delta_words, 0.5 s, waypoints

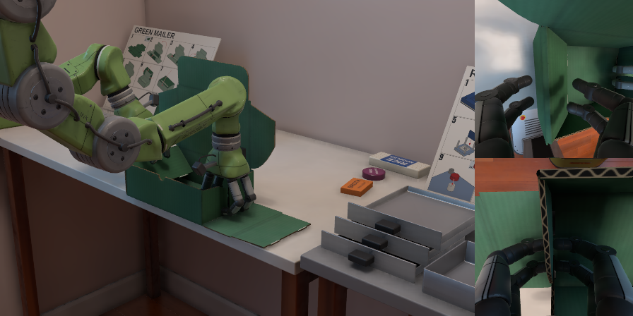R -25 590 1346, 0 100 0, -73 0 68, 0, tips 18 -9 128, 18 6 128, -18 6 130, -18 -9 130. L -197 525 1496, 41 91 -5, 64 -33 -69, 56, tips 18 33 136, 18 -40 144, -18 -39 143, -18 27 131. Base. Camera 1373, 0 33 95, 100 1 0

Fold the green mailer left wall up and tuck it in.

R left 4 down 12 near 2 tipaway 0 open 1t500518488i500474479m500474478r500527478 L right 8 down 9 away 20 tipaway 11 ccw 3 tipleft 1 close 3t500493494i500498500m500498500r500496499 B500500500
